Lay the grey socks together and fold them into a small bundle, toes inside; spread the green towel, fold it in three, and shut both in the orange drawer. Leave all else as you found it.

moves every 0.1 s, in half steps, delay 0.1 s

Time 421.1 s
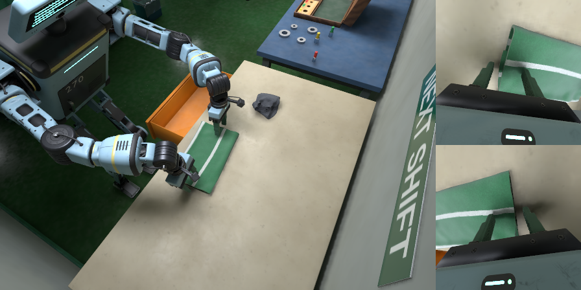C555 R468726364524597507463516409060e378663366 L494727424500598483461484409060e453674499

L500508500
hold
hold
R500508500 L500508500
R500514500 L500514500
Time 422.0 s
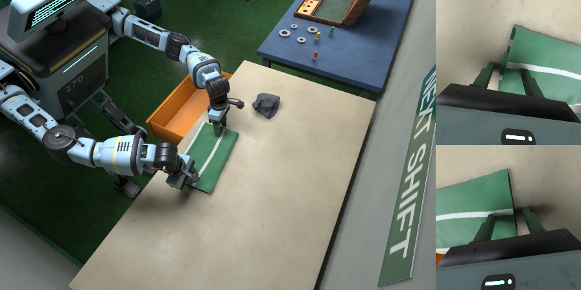C555 R468728364525597506463515408060e379665367 L494729424501598483461485409060e452676498

R512512525503500498460 L490514476498500501460
R510510522502500499490 L489512474498500501460e494496482
R508510518501500502490 L492510479500500500490
R509512516499500503490 L494512485503500501491
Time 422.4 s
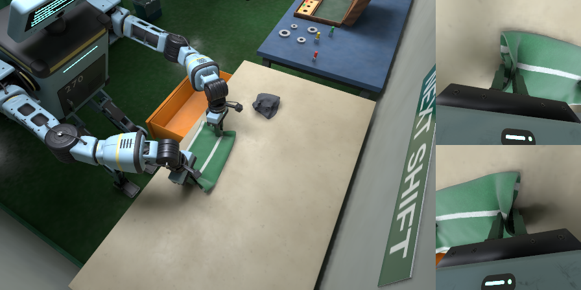C555 R470728368525596507462516409026e380665368 L492729419501598482461483409013e451675495

R507510512498500501490 L496514489501500502491
R502512503498500501493 L496512493500500500490
R501512502501500502493 L499512498502500499493
R500514500499500503494 L500514500503500501493
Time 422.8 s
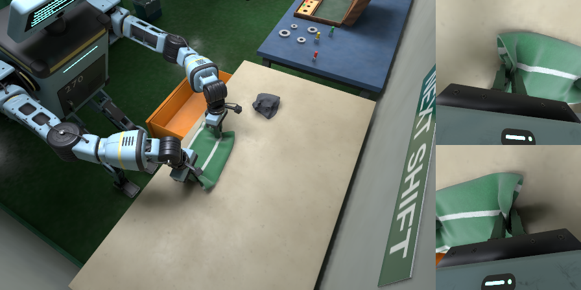C555 R471728370525596507462516409012e381665370 L491729418501598482461483409014e450674493

R500514500498500501494 L500514500501502502493
R500514500498498501494 L500514500501502502494
L500514500503500501494
R500514500501500502500 L500514500503500501494
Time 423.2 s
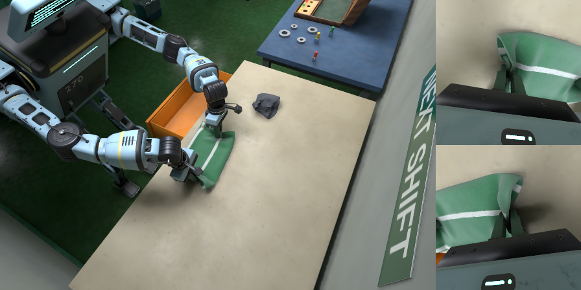C555 R471728370526596507463516408011e381665370 L492729418500598481461483410010e450674493

L499514498503500501495
L499514498503500501495
R498514501499500503500 L500514500502500499495
hold
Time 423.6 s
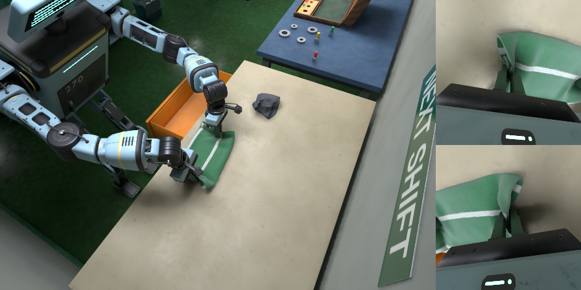C555 R471728370526596507463517409011e381665370 L491728418501598482461484409009e450674493

L500514500501500502500
hold
hold
hold
R497486506495500507500 L499484505509500499500
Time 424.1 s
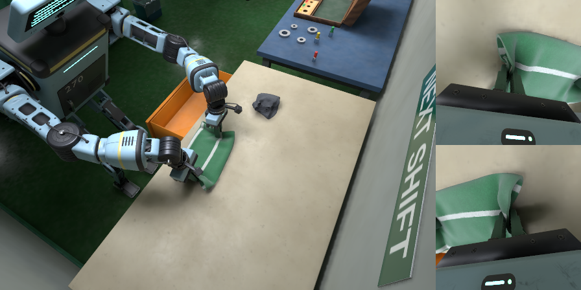C555 R471728370526596507462516409011e381665370 L492728418500598482461483409009e450674493

R495456515491500512500 L496454514516500500500
R494434525487500514495e515450517 L494432522518500499500
R491426536487502514495e514444520 L491426533518502499500
R487436556492502514495 L490436559516502500500
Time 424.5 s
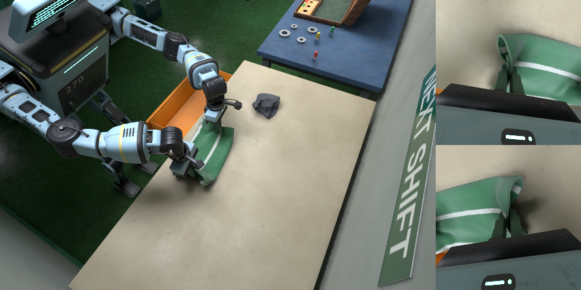C555 R470720372519598502461509408009e382659371 L491720420501600490461491408007e451669492

R484454579497504515500 L490452582512504500500
R482468596500504516500 L490468598505504501500
R480478609502504515500 L487480609504504502500e528506611
R477486611504506514500 L488486614504506502500
